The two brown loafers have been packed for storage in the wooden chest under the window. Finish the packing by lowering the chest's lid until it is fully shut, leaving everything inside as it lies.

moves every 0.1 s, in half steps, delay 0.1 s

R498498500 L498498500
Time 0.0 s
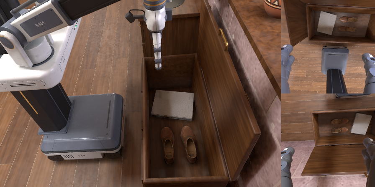C548 R497610395500600500502500600126t500425646i512574647m488574647e476560404 L520603523500600500498500400126t500575645i512426647m488426647e497551524

R498500500 L498500500
R498508500e500510500 L498508500e500510500
R498520500e500522500 L498520500e500522500
R498532502e500534500 L498532500e498534500
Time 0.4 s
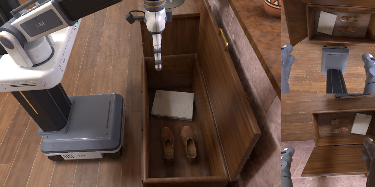C548 R497612395500600500502500600126t500425646i512574647m488574647e476561404 L520604523499600500498500400126t500575645i512426647m488426647e497552524

R498540502e500542500 L498540500e498542500
R498548500e498552500 L496548500e498552500
R498550500e498552500 L496550500e498552500
R498550500e498552500 L498550500e500552500
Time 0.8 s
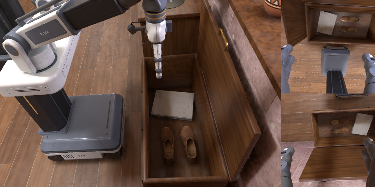C548 R497621395500600500502500600126t500425646i512574647m488574647e476569404 L520614523499600500498500400126t500575645i512426647m488426647e497560524

R498548500e498550500 L498548500e500550500
R498546500e500548500 L498546500e500548500
R498540500e498544500 L498540500e500542500
R498542500e498546500 L498542500e500544500
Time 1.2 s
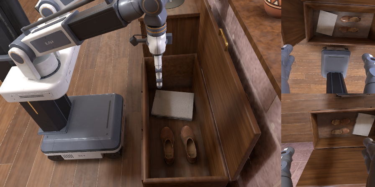C548 R497632395500600500502500600126t500425646i512574647m488574647e476580404 L520624523499600500498500400126t500575645i512426647m488426647e497571524

R496544500e498548500 L498544500e500548500
R496546500e498548500 L498546500e500548500
R498540500e500542500 L498540500e500544502
R498538500e500542500 L498538500e500542500
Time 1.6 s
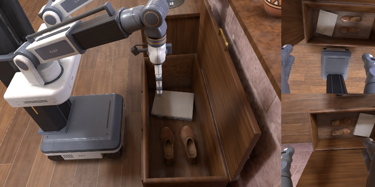C548 R496641395500600500502500600126t500425646i512574647m488574647e475589404 L520634523499600500498500400126t500575645i512426647m488426647e497580524

R498542502e500544500 L498542502e500546502
R498544502e500546500 L498544502e498546500
R498546500e500548500 L498546500e498548500
R498546500e500548500 L498546500e498548500
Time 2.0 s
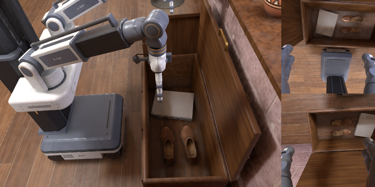C548 R497650395500600500502500600126t500425646i512574647m488574647e476598404 L520643523499600500498500400126t500575645i512426647m488426647e497590524

R498544500e500548500 L498544500e498548500
R498538500e500542500 L498538500e500542500
R498530500e500534500 L498528500e500534500
R498518500 L498518500
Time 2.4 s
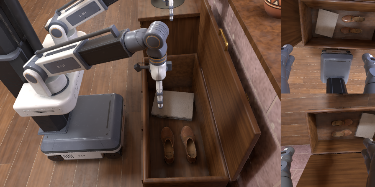C548 R497659395500600500502500600126t500425646i512574647m488574647e476608404 L520652523499600500498500400126t500575645i512426647m488426647e497599524

hold
hold
hold
hold
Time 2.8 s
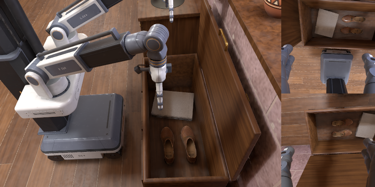C548 R497661395500600500502500600126t500425646i512574647m488574647e476610404 L520654523499600500498500400126t500575645i512426647m488426647e497602524

hold
R503498506500498498500t500504500i500496500m500496500
R507496511500494496500t500512500i500488500m500488500
R517492522499486492500
R524490529499482490500t500510499i500490499m500490499
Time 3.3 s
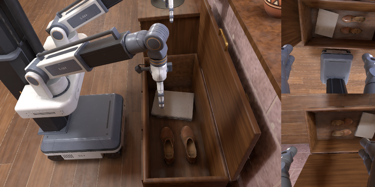C548 R498661397502600500499500600114t500433646i512565647m488565647e476611405 L520654523499600500498500400126t500575645i512426647m488426647e497602524

R531488538499476488500t500507499i500490499m500490499
R538488546496472484500t500506500i500489500m500489500
R543486553496468482500t500506500i500488500m500488500
R545484557494466483500t500507500i500487500m500487500
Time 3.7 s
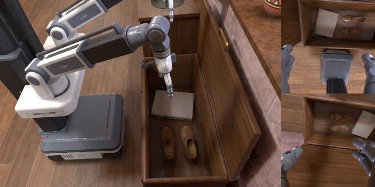C548 R505659405511599499481503598093t500443645i512552647m488552647e477609411 L520654523499600500498500400126t500575645i512426647m488426647e497602524

R545484557494464483500t500508500i500488500m500488500
R545484557494464481500t500508500i500490500m500490500
R548486559492466481500t500508500i500495500m500495500
R548484559490466481500t500509500i500496500m500496500
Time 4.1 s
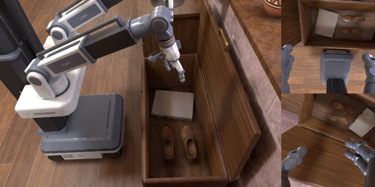C548 R516656416523597498458512590070t500452646i512539647m488539647e479608421 L520654523499600500498500400126t500575645i512426647m488426647e497602524

R547486557490466481500t500509500
R545484557488466481500t500501500i500496500m500496500
R545486557488466481500t500507499i500492499m500492499
R547484557485468480500t500502500i500499500m500499500
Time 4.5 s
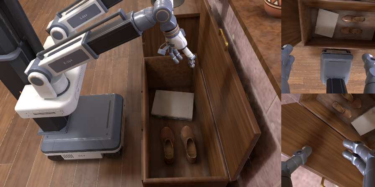C548 R526653428536593497440525576059t500459646i512535647m488535647e482608431 L520654523499600500498500400126t500575645i512426647m488426647e497602524

R547486557485468480500t500509499i500496499m500496499
R548484559484468482500t500501500i500504500m500504500
R545484557482468482500
R545484557482470482500i500504501m500504501
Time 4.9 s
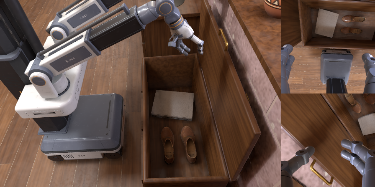C548 R537651440548588496429541557051t500465645i512533646m488533646e485608441 L520654523499600500498500400126t500575645i512426647m488426647e497602524

R545486557482470482500
R547486557479470480500
R547484557477472481500
R545484557478472483500
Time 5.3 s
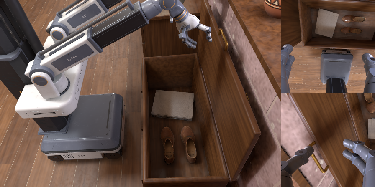C548 R547648451559581496425557534055t500464645i512536647m488536647e488609451 L520654523499600500498500400126t500575645i512426647m488426647e497602524

R543486555478474483500
R540488549480476484500
R534488544482480486500
R528488535484484488500
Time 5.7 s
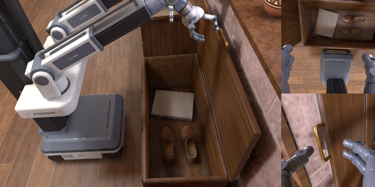C548 R557646462568573495428568511055t500464645i512536647m488536647e492611461 L520654523499600500498500400126t500575645i512426647m488426647e497602524

R519492526489488491500
R512494515493492495500
R505496507
hold
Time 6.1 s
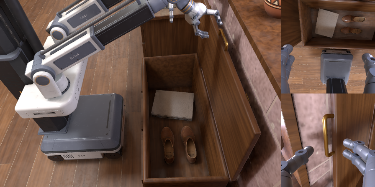C548 R561644466572569495431572501055t500464645i512536647m488536647e494612466 L520654523499600500498500400126t500575645i512426647m488426647e497602524

hold
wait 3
R496494499
hold
R496494499
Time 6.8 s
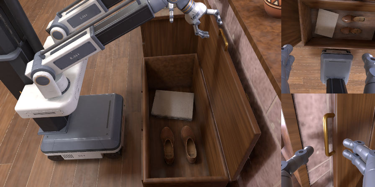C548 R561644466572569495431572501055t500464645i512536647m488536647e494612466 L520654523499600500498500400126t500575645i512426647m488426647e497602524

hold
hold
R506506501t500505501i500495500m500495500
R517518504498502498500
R531530506t500505500i500495500m500495500
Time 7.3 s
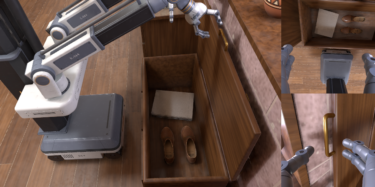C548 R562645466572569495431572501051t500466646i512534647m488534647e494612466 L520654523499600500498500400126t500575645i512426647m488426647e497602524

R537536509498502500500t500506500i500495500m500495500
R539538509498502500500t500506500i500495500m500495500
R535534508t500505500i500494500m500494500
R527526505t500506500i500494500m500494500
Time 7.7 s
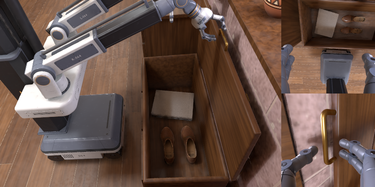C548 R570653468572569493431572501038t500473646i512528647m488528647e501618468 L520654523499600500498500400126t500575645i512426647m488426647e497602524

R521518504t500506500i500494500m500494500
R512510502t500506500i500494500m500494500
R508506501t500506500i500494500m500494500
Rt500506500i500494500m500494500
